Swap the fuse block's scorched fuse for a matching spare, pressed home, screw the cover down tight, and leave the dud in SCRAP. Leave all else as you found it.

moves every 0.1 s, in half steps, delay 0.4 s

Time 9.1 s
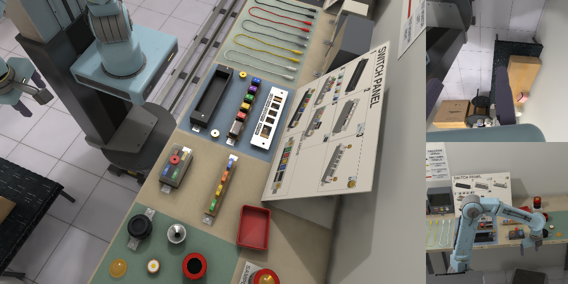C560 R403632339501600500494500400072e428549411

hold
R514504498496508499500
R536508495489518497492
R564512490482530495500
R587514484479542492500
R603516481480548490495
R611516480482550489500
R613516480487552487495
R615516479492552488500
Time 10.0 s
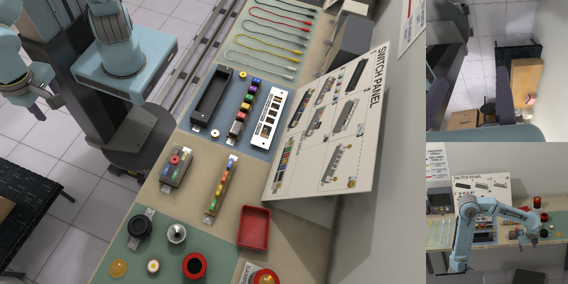C560 R413634337502599490476491403064e429548414

R615516479498550488495
R611518480502550487500
R605522480506550487495
R603526481513552489500
R594532484519552494495
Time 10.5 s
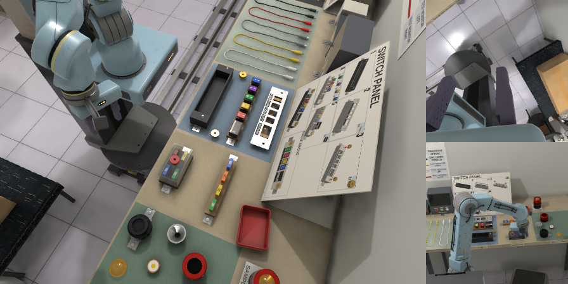C560 R444639332503597476432485428052e436548416

R587538484524552496500
R573538487525546498500
R551532490521536500500
R526520496513520500500e540528481
R510508499
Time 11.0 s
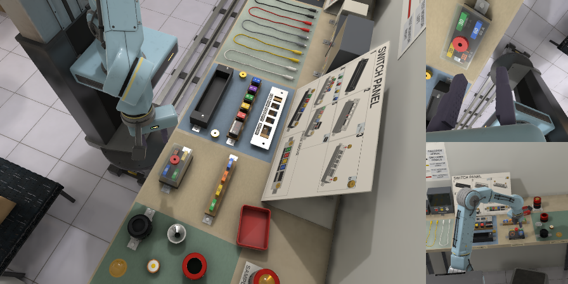C560 R471646327501599487405497468039e455555406

R503502501500502500497
R498500501
hold
hold
hold
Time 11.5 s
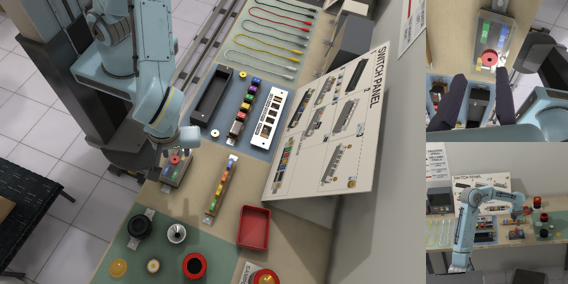C560 R481652325500600500400500491039e469565398

R497518503e510506499
R495534504e522514497
R497542503e521516493
R497542503e514514491
R501532502e515512493
R504520501e516510497
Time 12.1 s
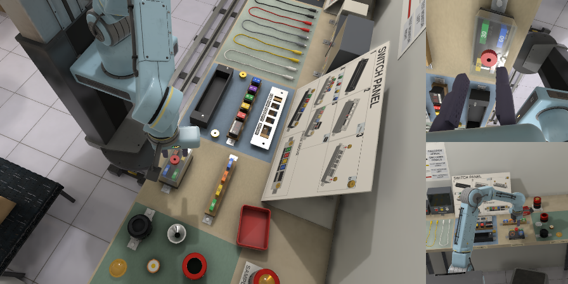C560 R481653325500600500400500491036e470565398

R504510501e510508499
R504506501e504504501
Re502500499
R500500500
hold
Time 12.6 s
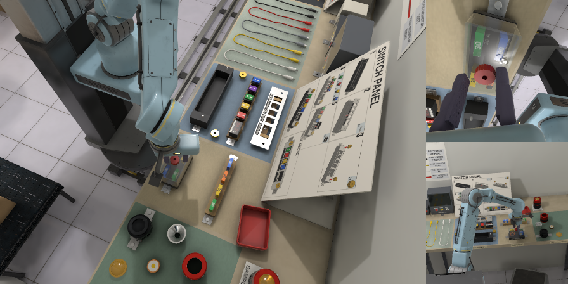C560 R481663326500600500400500491036e475569396

R500500500499498498480
hold
R500500500500500500500
hold
hold
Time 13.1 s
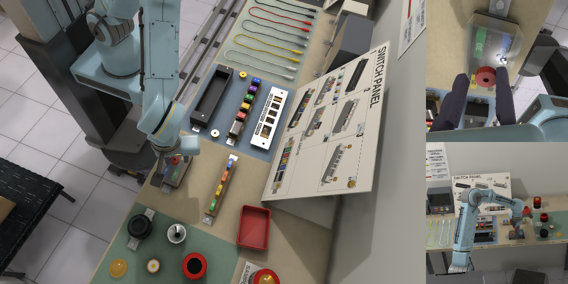C560 R481663326500600500400500491036e475569396

R500500500
hold
hold
R499500498500474500500
R500500494500444500500
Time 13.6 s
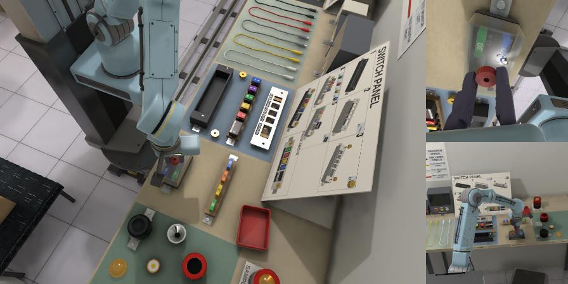C560 R481663326500600500400500490024e475569396

R503500491501418502500
R505500490501398502500
R508498491500388500500
R510498492498388501500
R511498494498386501500
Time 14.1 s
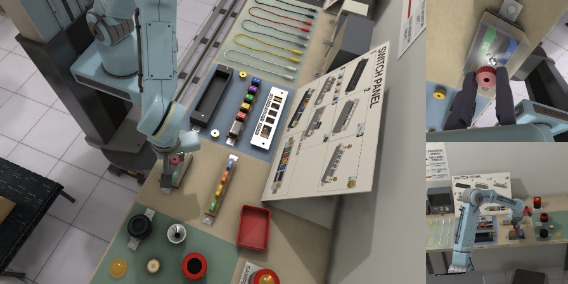C560 R482663325500600500407500463024e473568395

R511498496498386501500
R512498498498388501500
R511498501498388501500e467496483
R509498503498388501500e466496486
R510498505498388501500e471496488
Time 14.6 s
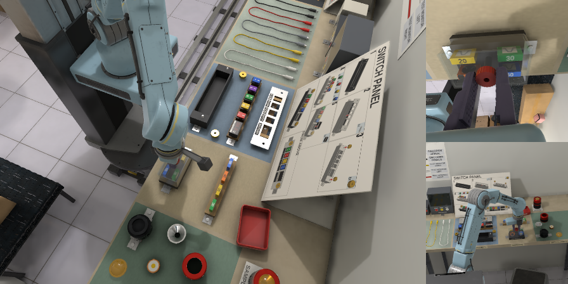C560 R484663324500600500488500401024e465567390

R509498508498388501500e474496490
R507498508498388501500e472496490
R503498510499386503500
R501498510499386503500
R499498509499388503500
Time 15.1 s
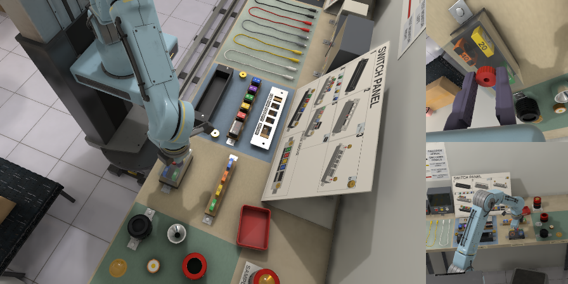C560 R487663325500600500582500442024e456566386

R497498509499386503500
R494498508498388501500
R492498507498386501500
R490498503499390503500e464502486
R490498501499392503500
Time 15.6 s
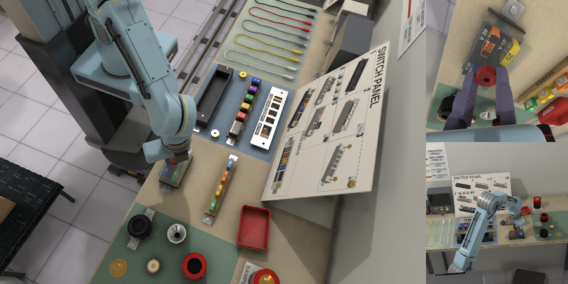C560 R487663328500600500584500554024e447565383

R489498499498392501500
R489498497498390501500
R490498495498392501500
R491498492498394501500
R492498490498394501500
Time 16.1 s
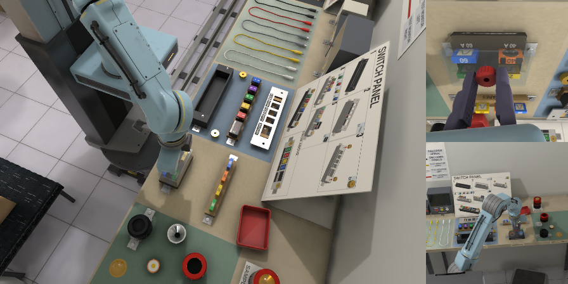C560 R484663330500600501504499600024e439565380

R494498489499398503500e468516479
R496498489499398503500e469518476
R498498488501396502500
R498498488501404502500
R501498489500420500500
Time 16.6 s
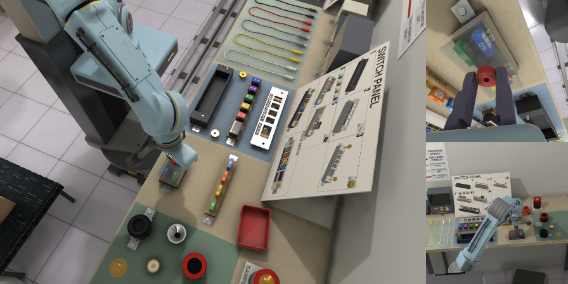C560 R482663328500600500417500556024e431568376

R501498491500444500500
R501498496500472500500
hold
hold
R500500500500500500500
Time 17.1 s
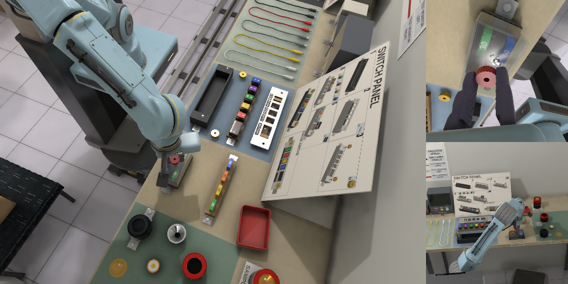C560 R481663326500600500404500473024e424572370

hold
hold
hold
R500500500500502500510
R500500500500500500509
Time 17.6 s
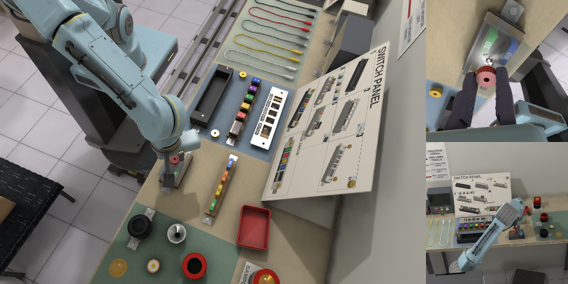C560 R481663326500600500406500465024e424573369

R500500500500500500500
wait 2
R496500501500518500500
R492500502500544500500
R494500506500570500500
R497500511500590500500
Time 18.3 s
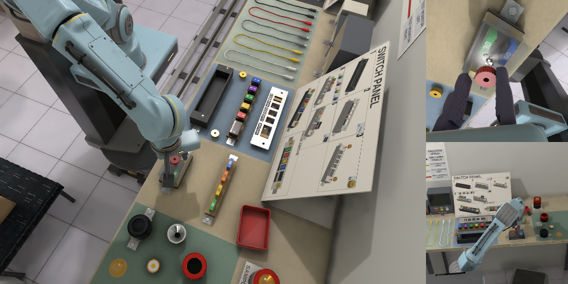C560 R481663326500600500406500465033e424573369

R502500514499600498500
R504500513499602498500
R508498512499604498500
R510498511499602498500
R511500509499602498500e526492515
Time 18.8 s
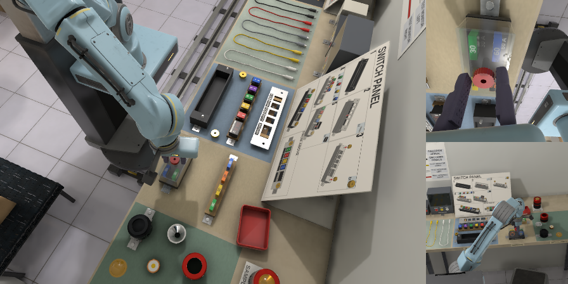C560 R480663327500600500403500524033e428569374

R515500506500606500500
R513500502500608500500
R515498501499608498500
R514500498499608498500
R515500493499610498500
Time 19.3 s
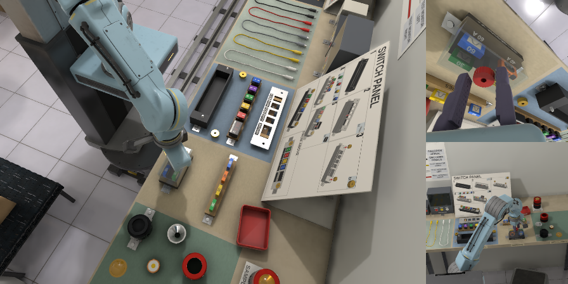C560 R483663330500600500458500591033e434566379

R513500489499614498500
R511500488502612499500
R508500487502612499500
R504500486500614500500e527504504
R501500485499614498500
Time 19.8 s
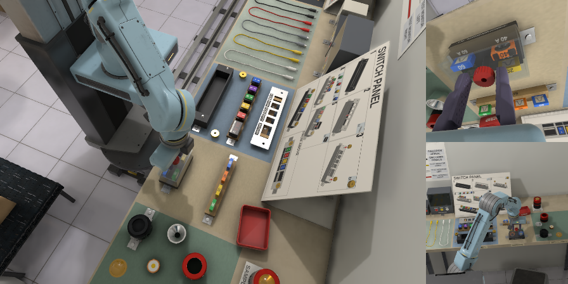C560 R486663330500600500557500582033e444564383

R497500484499614498500
R495500485502612499500
R492500488502614499500
R488502489499616498500
R487500492499614498500
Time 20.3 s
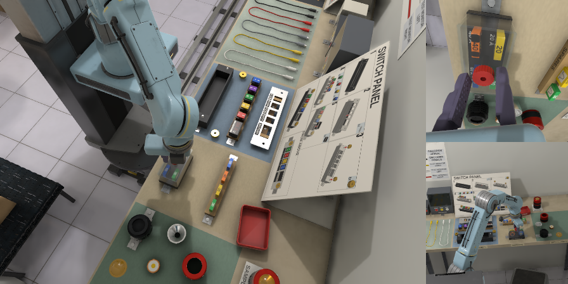C560 R488663326500600500599500487033e453565384

R485500494500610500500
R485500499500612500500
R484500503499614498500e520502515
R483500506501612497500
R486500509502614499500
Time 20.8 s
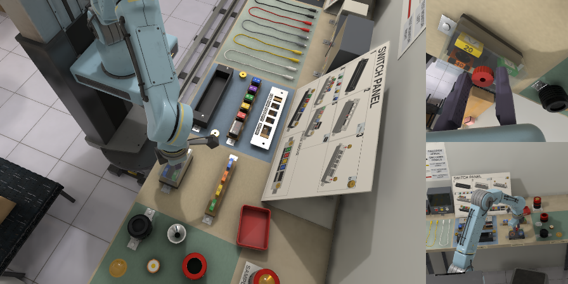C560 R486663323500600500534500406033e461567387

R491500511500612500500
R492502513500612500500
R495500512500596500500
R503500510500572500487
R504500507500542500500
